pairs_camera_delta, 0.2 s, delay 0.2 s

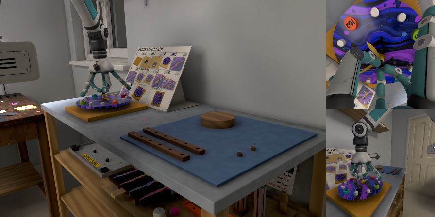R -262 -71 1202, 4 97 24, -62 -16 77, 11, tips 0 -13 132, 108 -35 133, 8 11 132, -8 11 132, -109 -35 133. Base. Camera 295, -4 -97 -24

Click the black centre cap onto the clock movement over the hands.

position x=+0 y=-4 z=-1 rotation rx=+0.1 ry=+0.0 rz=+0.0 grip=+10 thumb thumb_x=+0 thumb_y=-5 thumb_z=+0 index index_x=+2 index_y=-1 index_z=-2 middle middle_x=+2 middle_y=+3 middle_z=+0 ring ring_x=-2 ring_y=+3 ring_z=+0 little little_x=-4 little_y=-1 little_z=-4 | base forward=+0 left=+0 turn_left=+0.0
